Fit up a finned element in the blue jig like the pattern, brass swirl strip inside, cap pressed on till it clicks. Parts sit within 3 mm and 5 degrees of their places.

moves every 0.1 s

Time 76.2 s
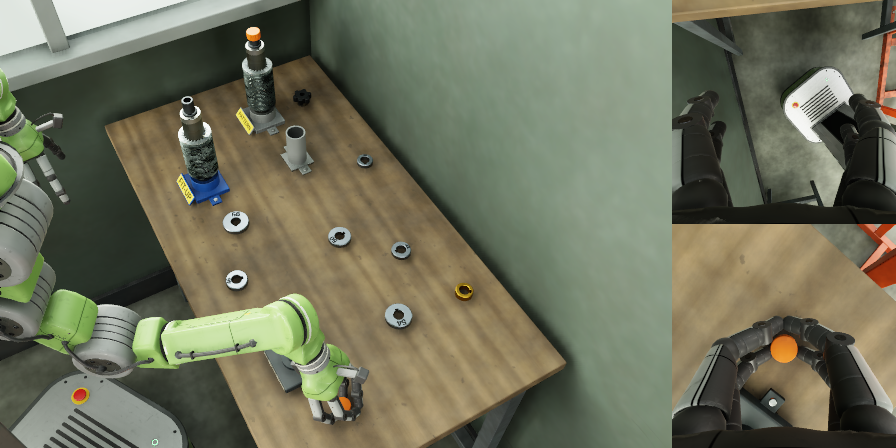C552 R501785368537592487465500406000t519493646i518506646m482521646r482479646e403745378 L349760482522597497534489406126t518574647i518426647m482426647r482574647e298726422

hold
Rt500502499
hold
Rr500504499
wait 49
Rt500501499
hold
Rt500502499
Ri500497499
hold
hold
hold
hold
hold
R499495500
R499490500i500496499
R499480503500499500500
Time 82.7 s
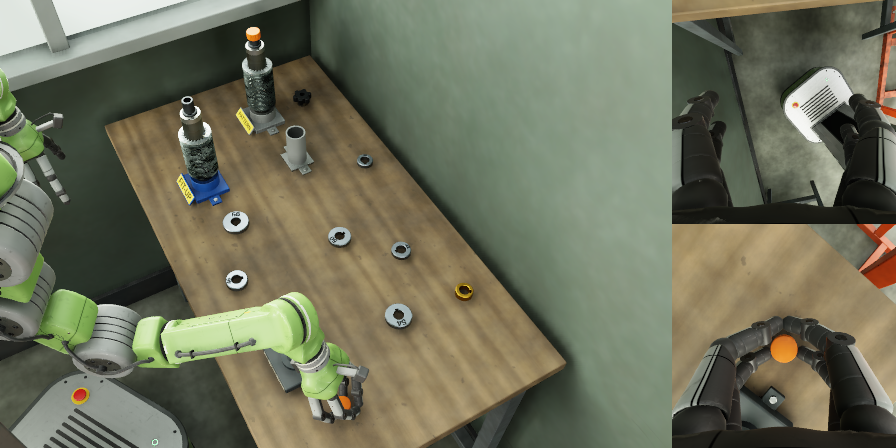C552 R501783368537592487465500406000t519493646i518506646m482521646r482479646e403744378 L349760482522597497534489406126t518574647i518426647m482426647r482574647e298726422

R498472508500498500500
R497465517500495500500
R496462526500492500500
R494462535500490500500
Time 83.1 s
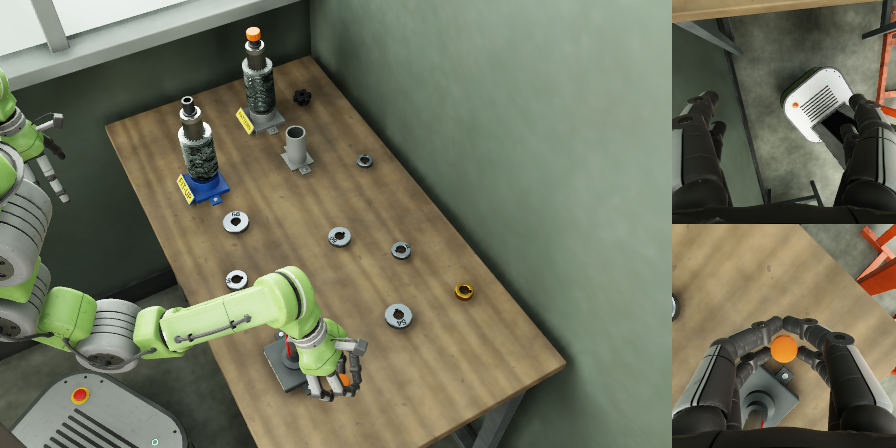C552 R500769375538592489472500404000t519493646i518506646m482521646r482479646e405741379 L349760482522598497534489406126t518574647i518426647m482426647r482574647e298726422

R493464541500488500500
R492468544500487501500
R491470546500487501500
R490473548500486500500
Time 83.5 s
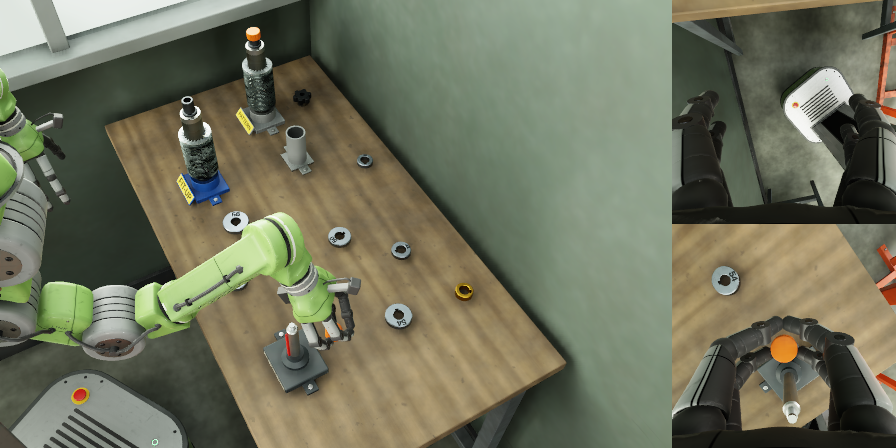C552 R498757391539592495487500401000t519493646i518506646m482521646r482479646e407736383 L349760482522598497534489406126t518574647i518426647m482426647r482574647e298726422

R489476549500485500500
R488480549501485500500
R487482550501485500500
R484483551501484501500
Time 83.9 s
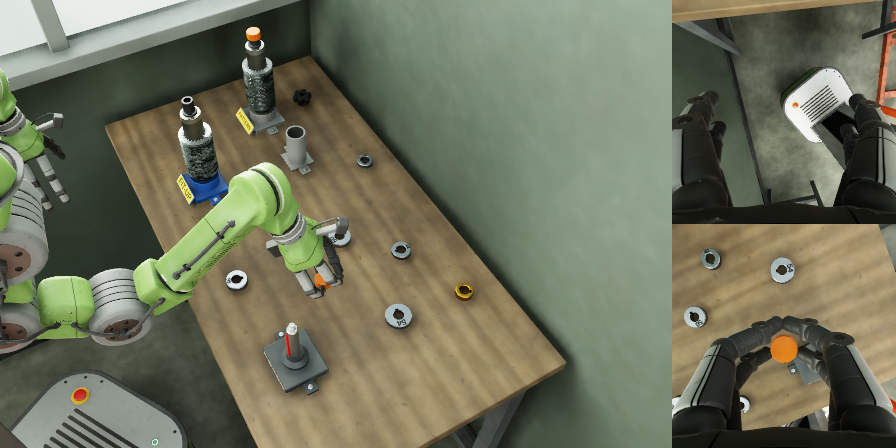C552 R492747415539592504511499401000t519493646i518506646m482521646r482479646e409732388 L349760482522598497534489406126t518574647i518426647m482426647r482574647e298726422

R482483551500483500500
R481484549500483500500
R479483549501484500500
R477483548501484500500
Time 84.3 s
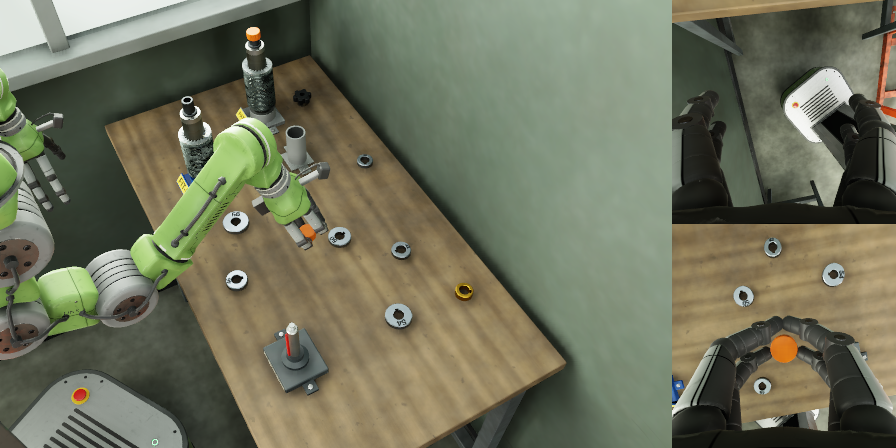C552 R484740437537592513535499406000t519493646i518506646m482521646r482479646e409727394 L349760482522598497534489406126t518574647i518426647m482426647r482574647e298726422

R475483547501484500500
R472483545501483501500
R470483544501483501500
R469483543501484500500e496484514 Le500501500
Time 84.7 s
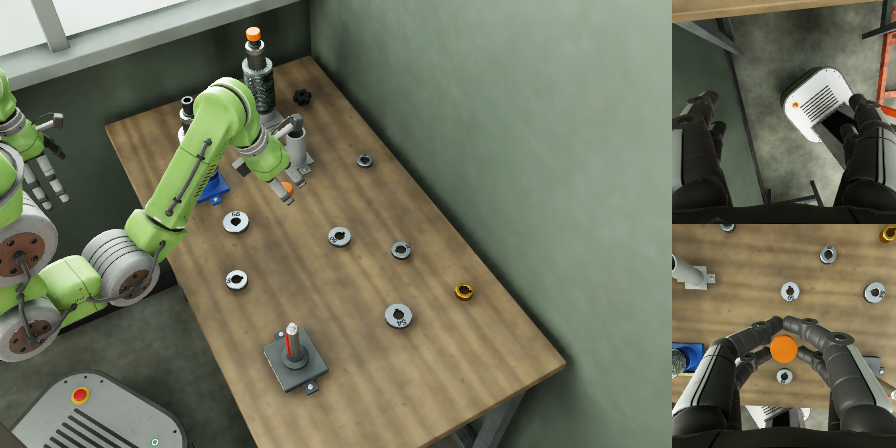C552 R473733457532592521556499417000t519493646i518506646m482521646r482479646e409722401 L349760482522597497534489406126t518574647i518426647m482426647r482574647e298726422

R468483542501484500500
R465484540501484500500
R464484539500484500500
R463483538500484500500
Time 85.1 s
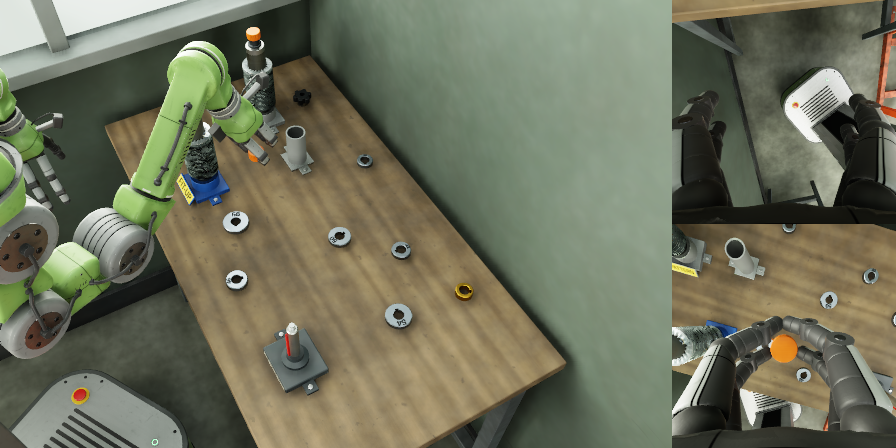C552 R458726475527592528574499433000t519493646i518506646m482521646r482479646e407716407 L349760482522597497534489406126t518574647i518426647m482426647r482574647e298727422

R462484537501484501500
R460484536501484501500
R460484536501484500500
R459484535501484500500
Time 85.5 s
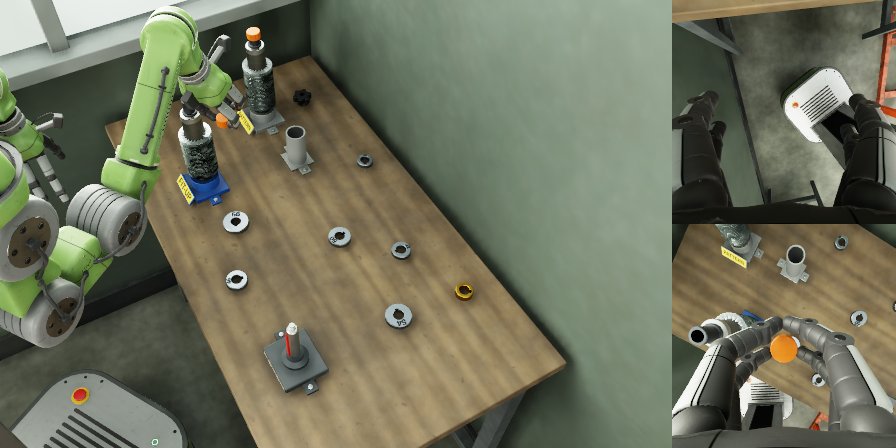C552 R441720491519592533588499452000t519493646i518506646m482521646r482479646e404710415 L349760482522597497534489406126t518574647i518426647m482426647r482574647e298727422

R460485533501485501500
R464489529501487501500
R470494524501489500500
R480501515500492500500
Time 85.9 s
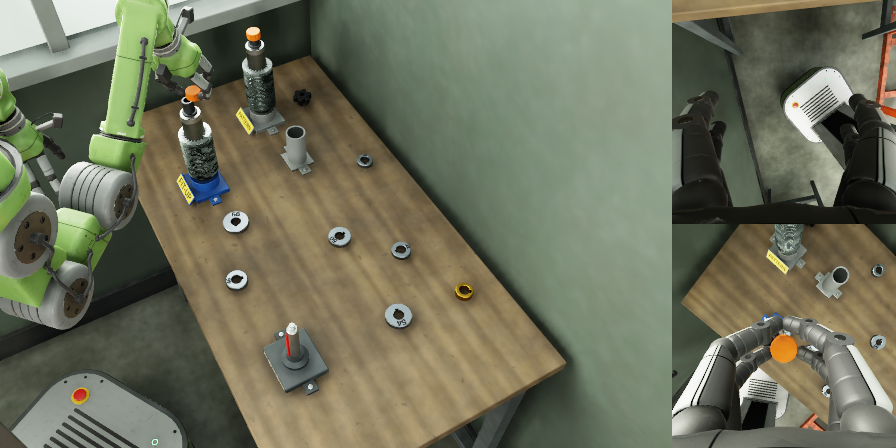C552 R427715503513592536595500468000t519493646i518506646m482521646r482479646e401705423 L349760482522597497534489406126t518574647i518426647m482426647r482574647e298727422

R488506508501495500500
R495508503
R499505500
R500503498
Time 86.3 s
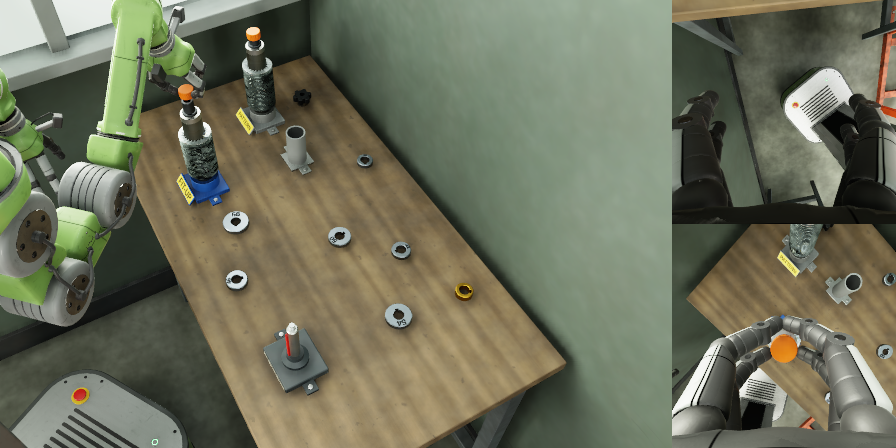C552 R423718507510592538597500474000t519493646i518506646m482521646r482479646e400707424 L349760482522597497534489406126t518574647i518426647m482426647r482574647e298727422

Re499494496
hold
R500499499
hold
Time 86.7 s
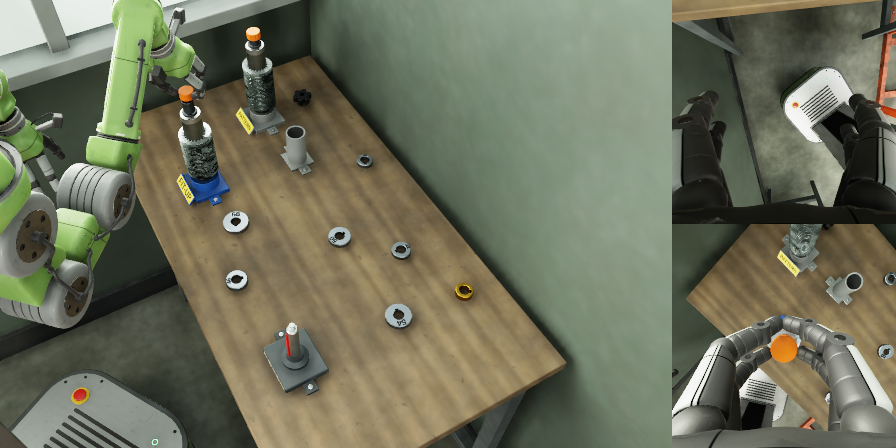C552 R423719507510592538597500474000t519493646i518506646m482521646r482479646e400706423 L349760482522597497534489406126t518574647i518426647m482426647r482574647e298727422

hold
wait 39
R499500498
R499502498
R499503498
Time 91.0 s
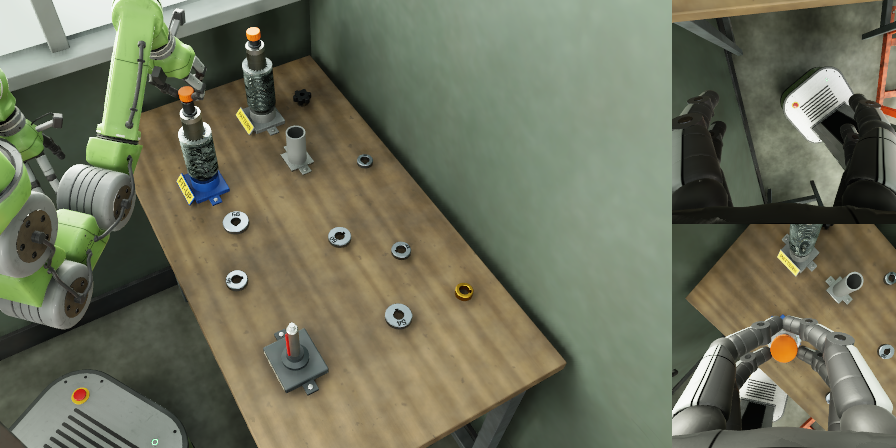C552 R423719507510592538596500474000t519493646i518506646m482521646r482479646e399707423 L349760482522597497534489406126t518574647i518426647m482426647r482574647e298727422

R499504498
R499505498
R500506499
R500506499
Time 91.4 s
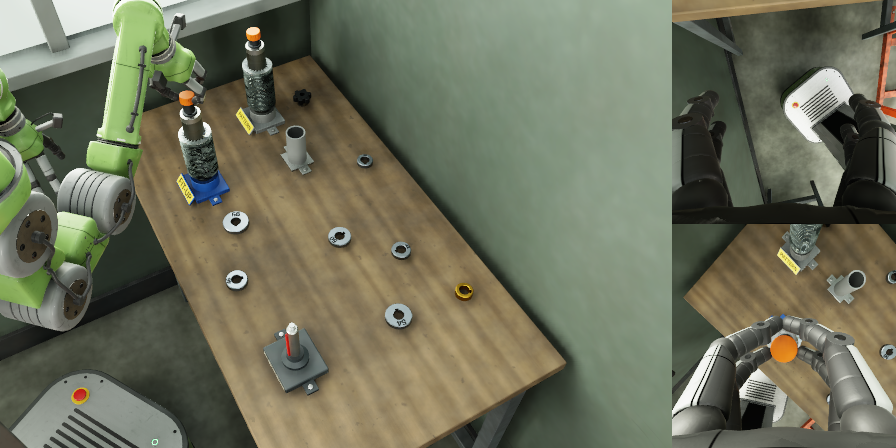C552 R422721506510592538597500474000t519493646i518506646m482521646r482479646e399708422 L349760482522597497534489406126t518574647i518426647m482426647r482574647e298727422

R500506499
R500504499
R500502499
hold
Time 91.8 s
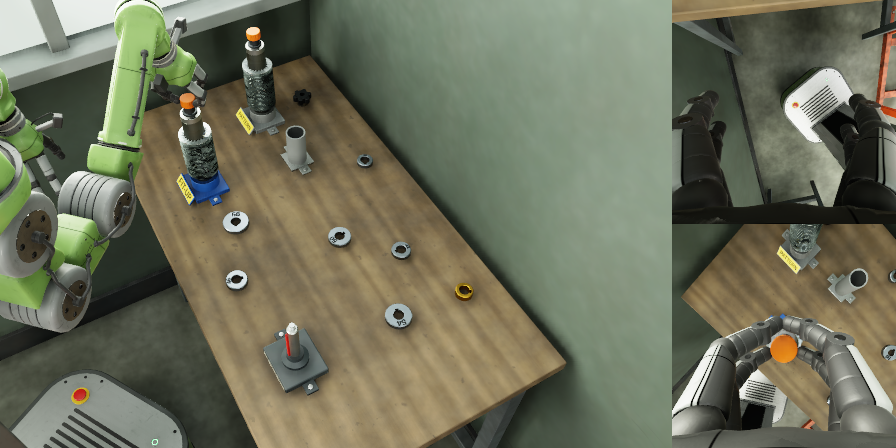C552 R422723506510592538597500474000t519493646i518506646m482521646r482479646e399710422 L349760482522597497534489406126t518574647i518426647m482426647r482574647e298727422

hold
R499500499
hold
R500500499
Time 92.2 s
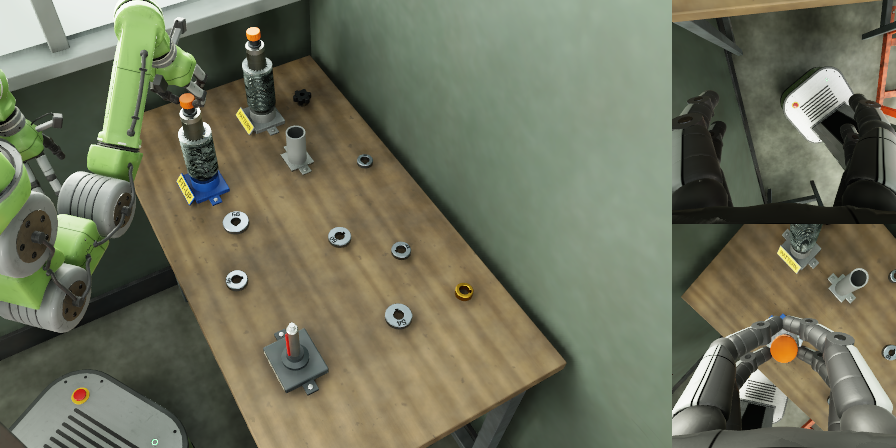C552 R422723506510592538597500474000t519493646i518506646m482521646r482479646e399710422 L349760482522597497534489406126t518574647i518426647m482426647r482574647e298727422

hold
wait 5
Rt500500499i500499498m500497499r500503499
Rt500492501i500509500m500501500r500499500
Rt500482501i500519501m500505501r500495501
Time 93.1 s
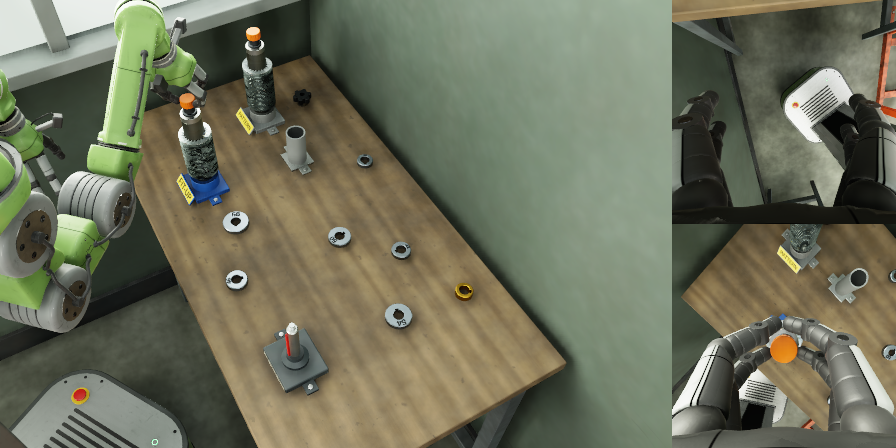C552 R422723506510592538596500474005t519488646i518509646m482521646r482478646e399710422 L349760482522597497534489406126t518574647i518426647m482426647r482574647e298727422

Rt500481501i500522502m500506501r500494501
Rm500506500
Ri500508500m500503500r500497500
Rt500499500
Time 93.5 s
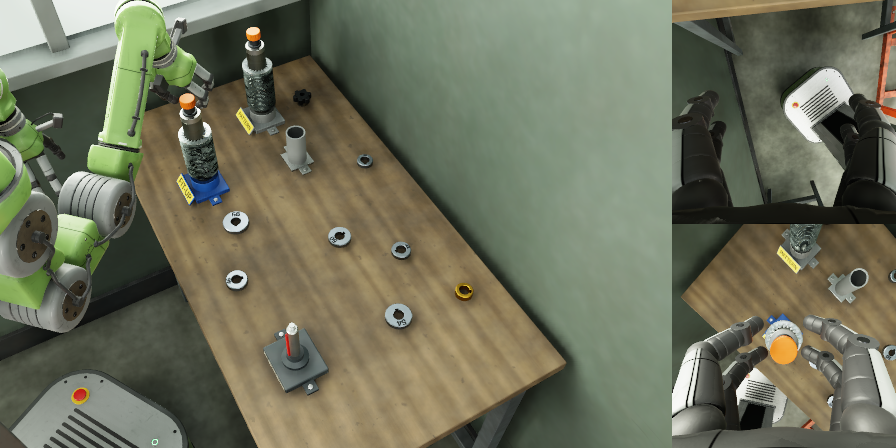C552 R422724506510592538596500474039t519472647i518528647m482527647r482473647e399710422 L349760482522597497534489406126t518574647i518426647m482426647r482574647e298727422

Ri500500499
R500498499t500501500
R500496499
R500493500t500505500i500495500m500495500r500506500
R500490501t500505500
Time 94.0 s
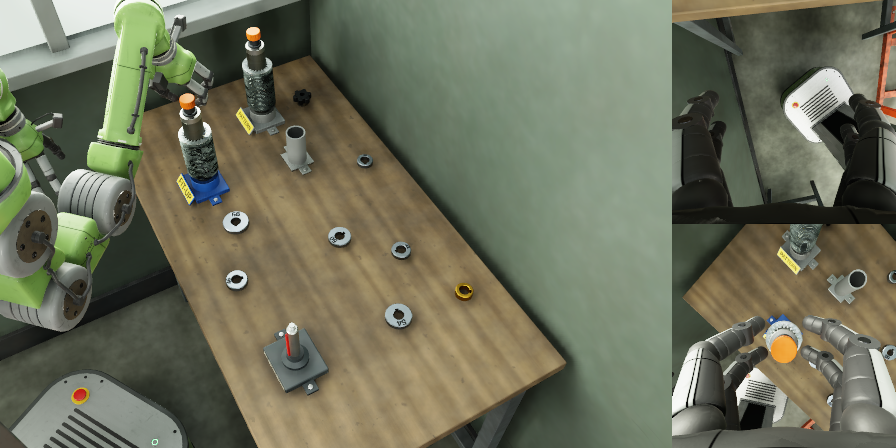C552 R423722507510592538596500474035t519475647i518526647m482525647r482475647e399709422 L349760482522597497534489406126t518574647i518426647m482426647r482574647e298727422

R500489500t500505500m500495500
R499492500t500505500i500495500m500495500r500506500
R499495500t500505500i500495500m500495500r500506500
Rt500505500i500495500m500495500r500506500
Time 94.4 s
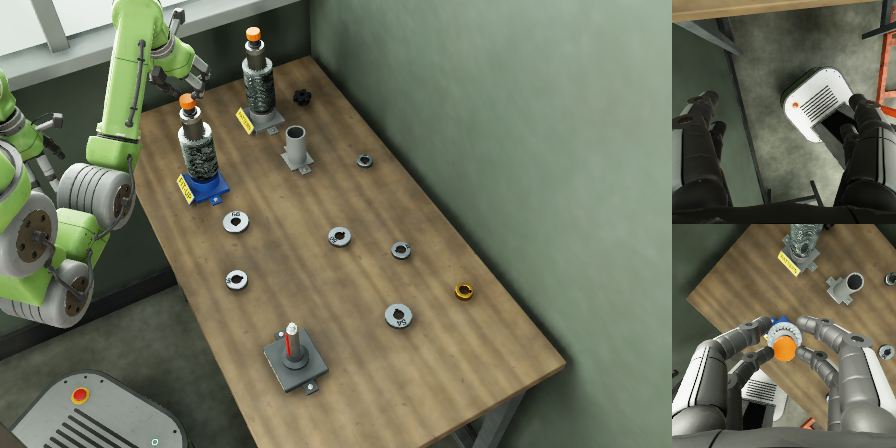C552 R422719507510592538597500474023t519481647i518520647m482519647r482482647e399707424 L349760482522597497534489406126t518574647i518426647m482426647r482574647e298727422

Rt500505500i500495500m500495500r500506500
Rt500505500i500495500m500495500r500506500
Rt500505500i500495500m500495500r500506500
Rt500505500i500495500m500495500r500506500
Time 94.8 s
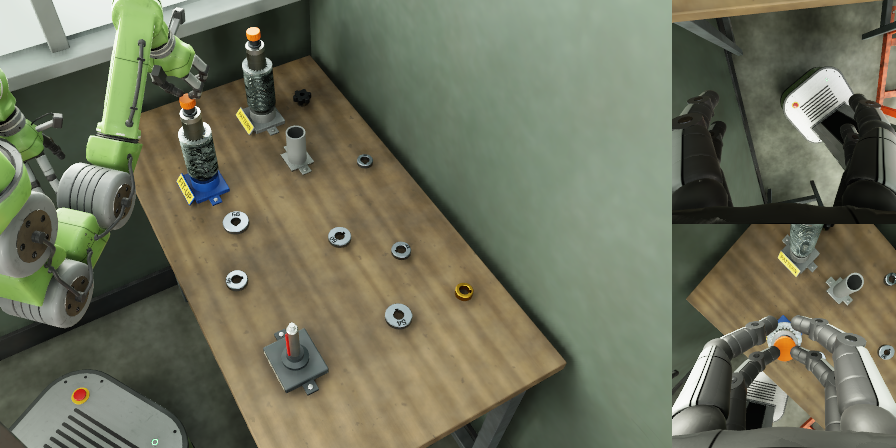C552 R422719507510592538597500474011t519488647i518514647m482514647r482488647e399707424 L349760482522597497534489406126t518574647i518426647m482426647r482574647e298727422

Rt500505500i500495500m500495500r500506500
Rt500505500i500495500m500495500r500506500
R500499498t500505500i500495500m500495500r500505500
Rt500505500i500495500m500495500
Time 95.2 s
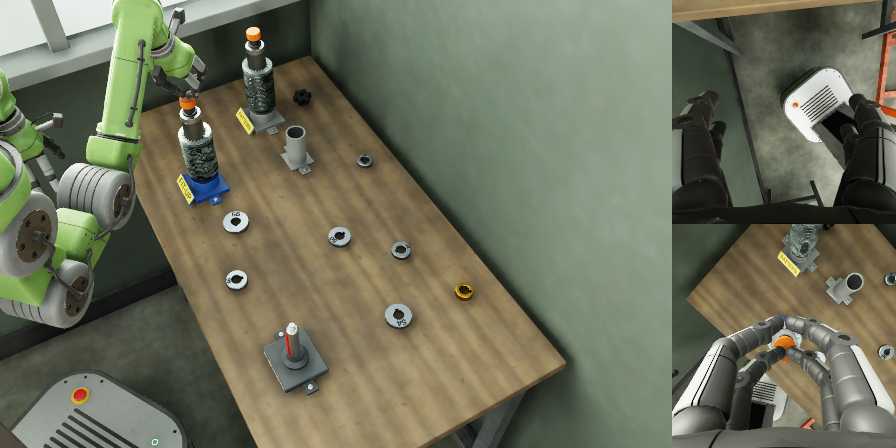C552 R422719507510592538597500474000t519494647i518509647m482509647r482494647e399707423 L349760482522597497534489406126t518574647i518426647m482426647r482574647e298727422

R500499498t500503500i500495500m500495500
Rt500508496i500487494m500487494r500514493
Rt500512494i500482491m500482491r500518490
Rt500506497i500493496m500492496r500508496
R499500499t500504499i500495498m500495498r500506498
R499502499t500503499
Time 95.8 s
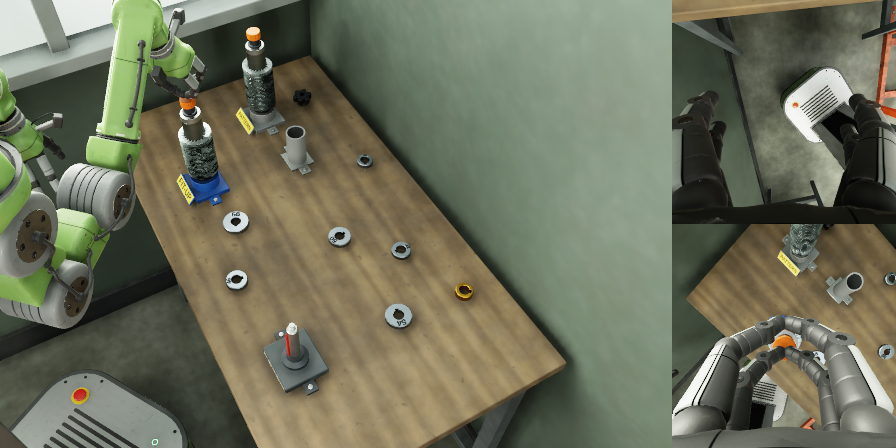C552 R422719507510592538596500474000t519495647i518507647m482507647r482494647e399707423 L349760482522597497534489406126t518574647i518426647m482426647r482574647e298727422

R500505499t500503498i500495498r500506497
R500507499m500495498r500505497
R500510500m500495497
R500512500
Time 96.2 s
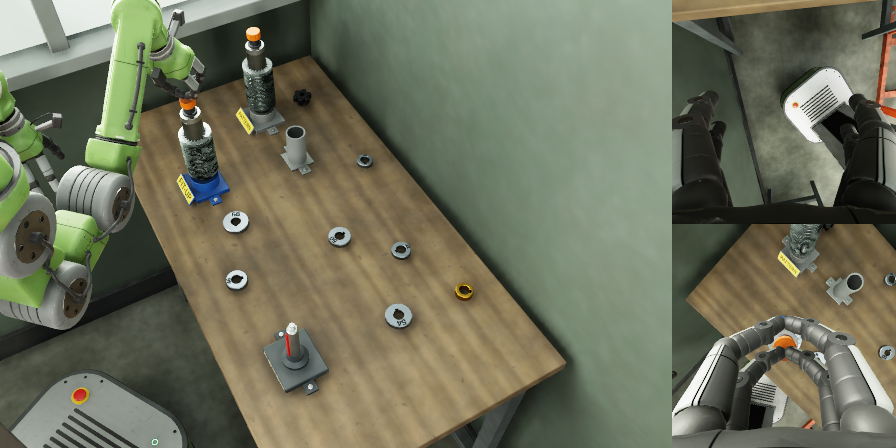C552 R422719507511592538596500474000t519495646i518507647m482507646r482494646e399708423 L349760482522597497534489406126t518574647i518426647m482426647r482574647e298727422

R501515500
R501516500t500503499
R501518500m500495499
R501519501i500496498
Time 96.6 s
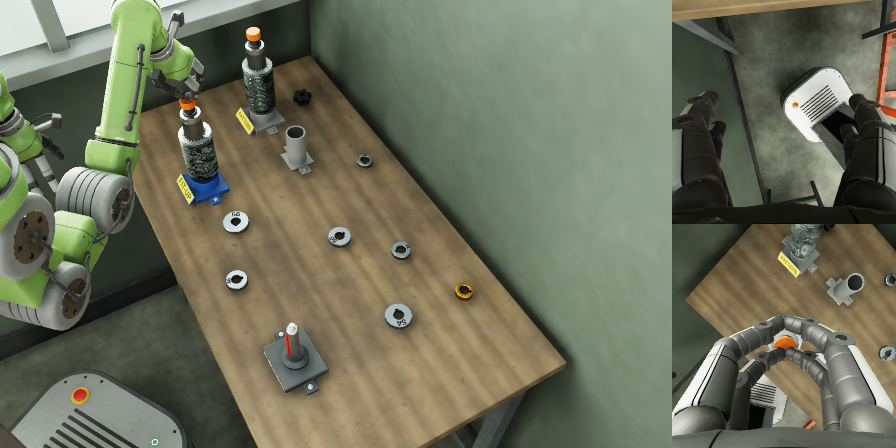C552 R422720507511591539597499474000t519495647i518507647m482507645r482495645e399708423 L348760482522597497534489406126t518574647i518426647m482426647r482574647e298727422

R501520501498500501500m500495499
Rt500503498r500504499
hold
R502519500m500496500
hold
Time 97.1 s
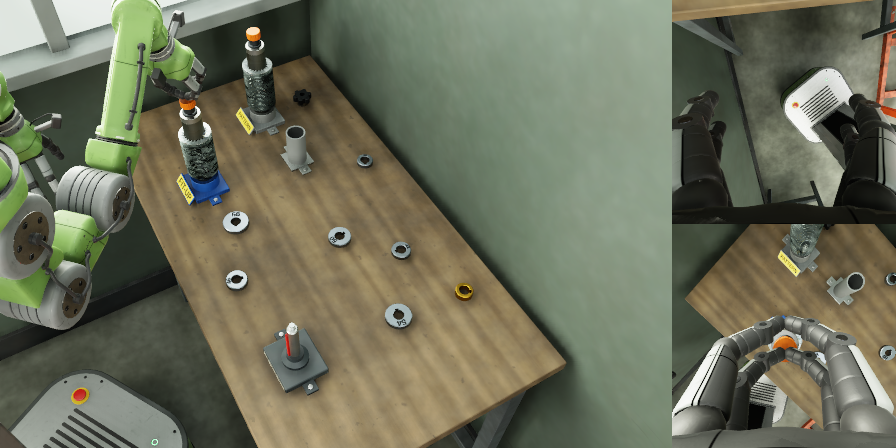C552 R422720507511592538597500474000t519495646i518507646m482507644r482495644e400708424 L348760482522597497534489406126t518574647i518426647m482426647r482574647e298727422

R501502501500500500500
R501505500m500497500
R500507500500500501500r500503500
R499496497t500502499r500504499
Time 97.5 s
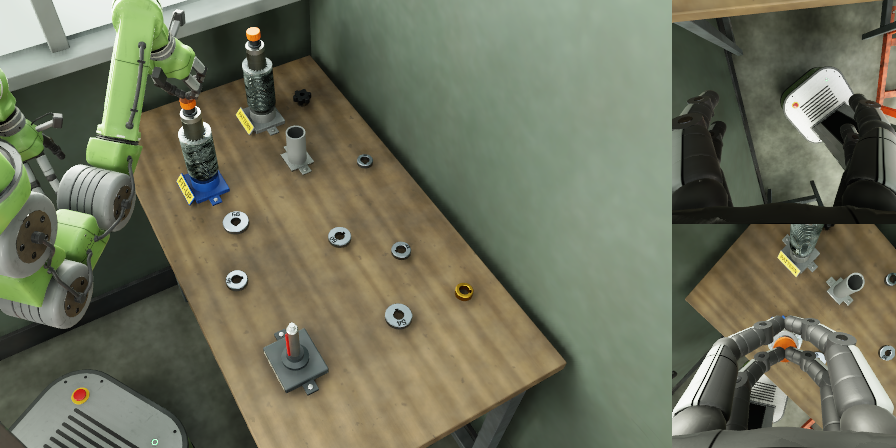C552 R422720507510592538596500474000t519495646i518507646m482507645r482494645e399707423 L349760482522597497534489406126t518574647i518426647m482426647r482574647e298727422

R500480498i500497498m500497499r500503499
R500462499t500491502i500508501m500508502r500492502
R499452498t500471502i500528502m500528503r500471503
R499452497t500463501i500540501m500541501r500458501
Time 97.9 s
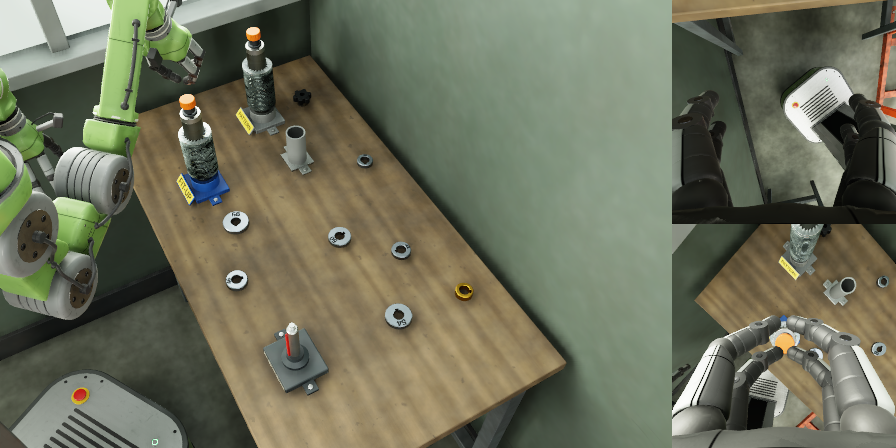C552 R422710507510592537596500474005t519490647i518510647m482510646r482491646e400697426 L349760482522597497534489406126t518574647i518426647m482426647r482574647e298727422

R499457498t500467498i500534499m500535499r500463499
R500469499i500520498r500478498
R500481499t500492499m500508499r500492499
R500491499t500498500r500498499
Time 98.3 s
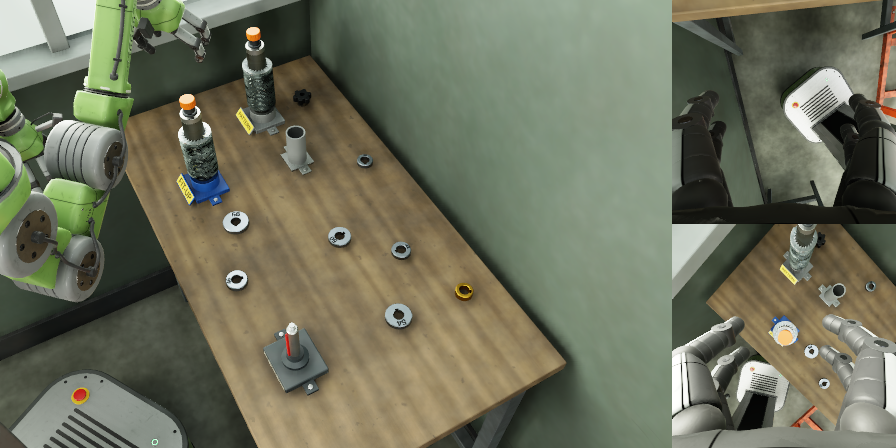C552 R422693507510592537596500474080t519452646i518548647m482549647r482451647e401686427 L349760482522597497534489406126t518574647i518426647m482426647r482574647e298727422

Rm500499500
Rm500499500
Ri500499500r500501500
hold
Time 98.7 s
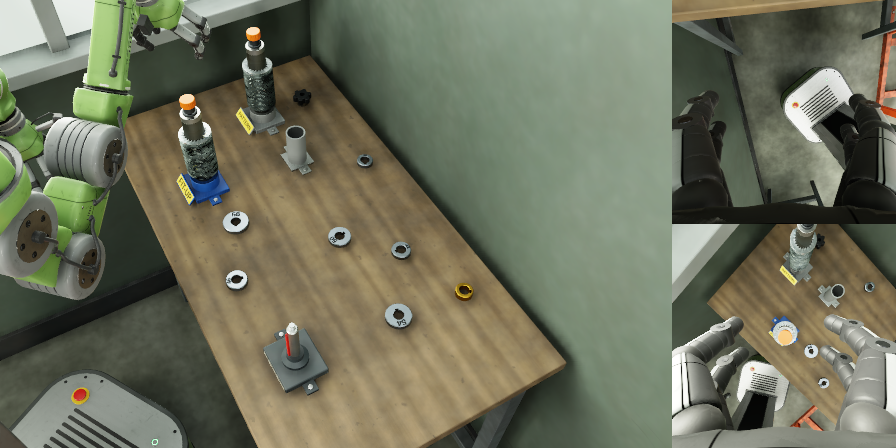C552 R422693507510592537596500474081t519452646i518549647m482549647r482451646e401685428 L349760482522597497534489406126t518574647i518426647m482426647r482574647e298727422

Rt500501500m500499500
hold
hold
hold
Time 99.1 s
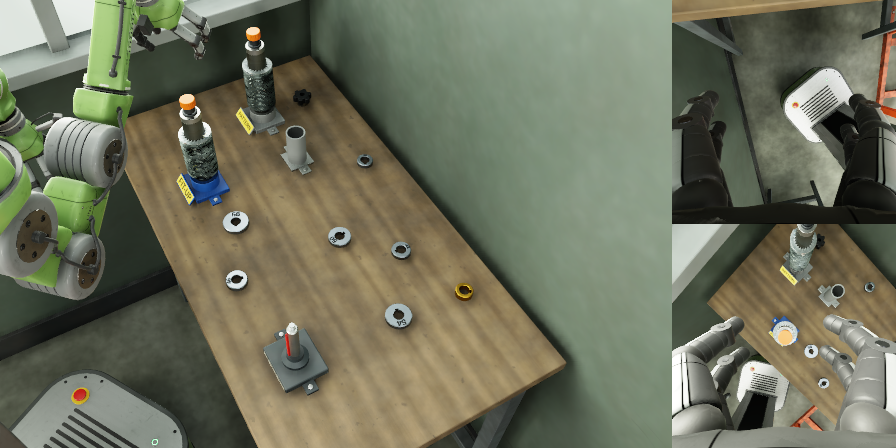C552 R422693507510592537596500474080t519452646i518548647m482548647r482452647e401685428 L349760482522597497534489406126t518574647i518426647m482426647r482574647e298727422

done
